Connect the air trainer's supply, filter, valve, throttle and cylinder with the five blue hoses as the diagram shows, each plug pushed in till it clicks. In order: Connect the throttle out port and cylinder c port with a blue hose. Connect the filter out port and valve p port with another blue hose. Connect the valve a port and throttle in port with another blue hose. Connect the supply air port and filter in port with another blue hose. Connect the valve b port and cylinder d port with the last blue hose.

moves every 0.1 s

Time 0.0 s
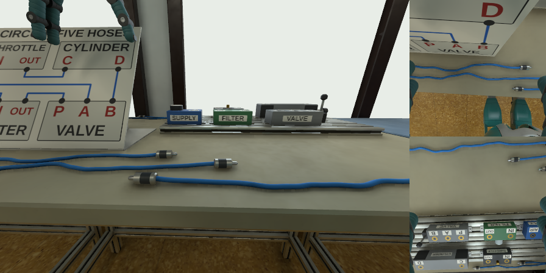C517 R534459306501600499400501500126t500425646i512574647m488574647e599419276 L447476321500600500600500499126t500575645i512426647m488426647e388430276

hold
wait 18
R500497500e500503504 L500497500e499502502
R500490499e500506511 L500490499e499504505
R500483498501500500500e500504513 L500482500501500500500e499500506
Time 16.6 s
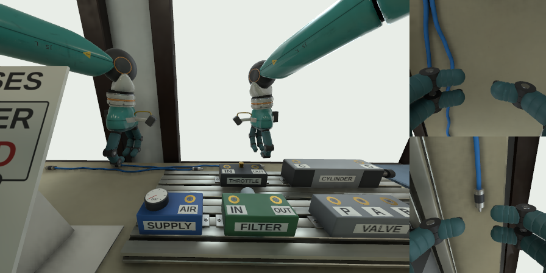C517 R542548352510599500501500600024t500479629i512520631m488520631e569462291 L443545337490599500498500400024t500521629i512480631m488480631e400471282

R494538505500502500500
R496535504
R498521502500501500500
R499507500
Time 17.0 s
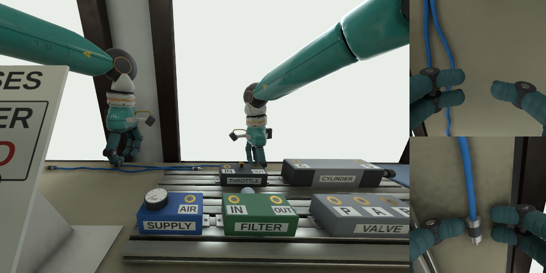C517 R540562354510599499504500600024t500479629i512519630m488520631e564474292 L443545337490599500498500400024t500521629i512480631m488480631e400471282

R500502499
hold
hold
Ri500501502
Rt500504501i500497502m500496500
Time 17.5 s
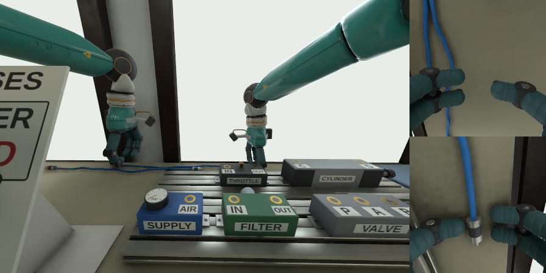C517 R540562354510599500504500600024t500479629i512519630m488520631e564474292 L443546337490599500498500400024t500521629i512480631m488480631e400472282

R500501499t500505500i500496501m500495500
R500501499m500495500
Rt500503500i500496501m500495500
Rt500503500i500496501m500495500
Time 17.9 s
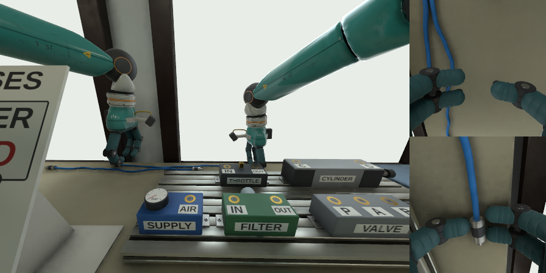C517 R540562353510599500504500600014t500484629i512515630m488514631e564474292 L443545337490599500498500400024t500521629i512480631m488480631e400472282

Ri500496501m500495500
Rt500498500i500496501m500499500
Ri500496501
Ri500496501
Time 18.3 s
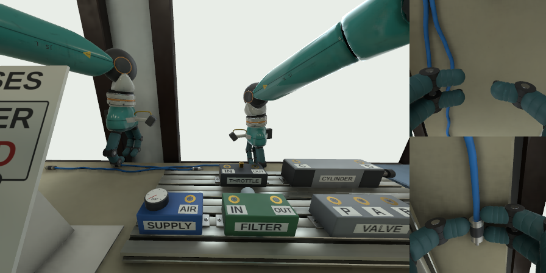C517 R540561354510599500504500600011t500483629i512510630m488513631e564474292 L443545337490599500498500400024t500521629i512480631m488480631e400471282

R500500499i500496501
R500501499i500496501m500501500
Rt500506498i500498499m500496498
Rt500510495i500495497m500492496
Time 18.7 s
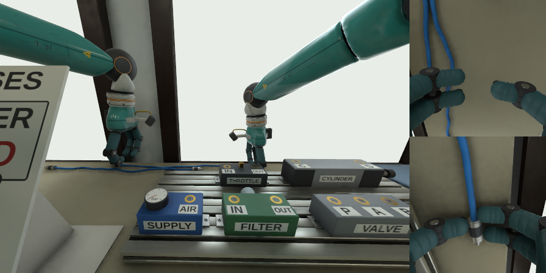C517 R540561353510599500504500600009t500484629i512507630m488512630e564474292 L443545337490599500498500400024t500521629i512480631m488480631e400471282

Rt500514493i500493495m500489495
hold
Ri500492496
hold
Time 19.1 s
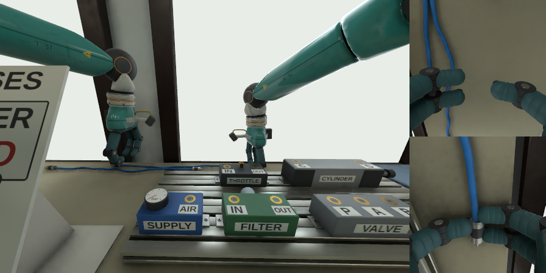C517 R540562353510599499503500600005t500487628i512507629m488511630e564474292 L443545337490599500498500400024t500521629i512480631m488480631e400471282

hold
hold
L501500500e502492501
Le504483501
Le506479501
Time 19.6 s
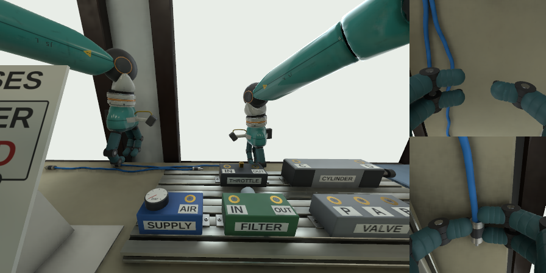C517 R540562353510599499503500600005t500487628i512507630m488511630e564474292 L444545337490599500498500400024t500521629i512480631m488480631e401468283

Le507478501
Le509479502
L501501499e510479502
Le511479502
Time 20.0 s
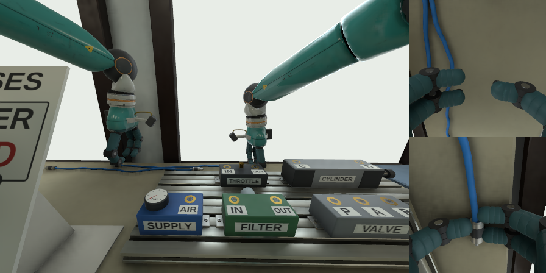C517 R540562353510599499503500600005t500487628i512507630m488511630e564474292 L443545337489599500498500400024t500521629i512480631m488480631e405459283

Le512481501
Le513481501
Le515481501
Le513486501
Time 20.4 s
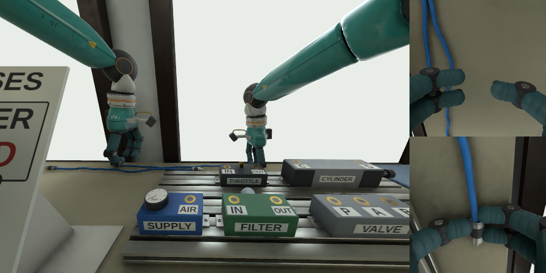C517 R540562353510599499504500600005t500487628i512507630m488511630e564474292 L443546336489599500498500400024t500521629i512480631m488480631e411450284

hold
hold
hold
hold
